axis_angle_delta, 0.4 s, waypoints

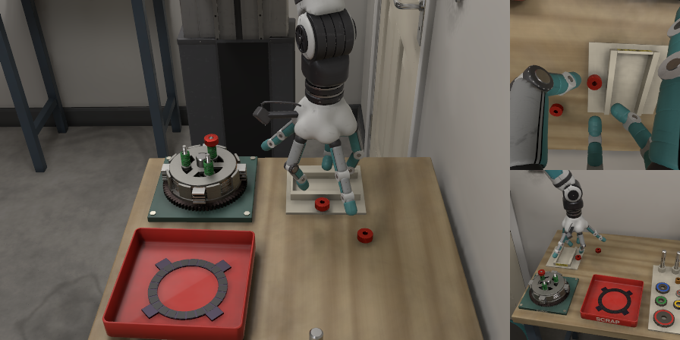R 534 204 933, 0 0 -100, -63 78 0, 49, tips 0 -40 147, 111 -36 131, 17 24 147, -17 23 147, -109 -35 132. Base. Camera 1372 173 1562, -80 -8 -59, -7 100 -5

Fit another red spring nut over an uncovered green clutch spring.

position: 0.0 0.0 -0.3; rotation: -0.01 0.00 -1.00 15.9; gripper: 3.7; thumb: 0.0 0.9 -0.2; index: 0.1 -0.1 -0.1; middle: -0.4 -0.6 -0.2; ring: 0.4 -0.5 -0.2; little: -0.3 -0.1 -0.3
base: 0.0 0.0 0.0
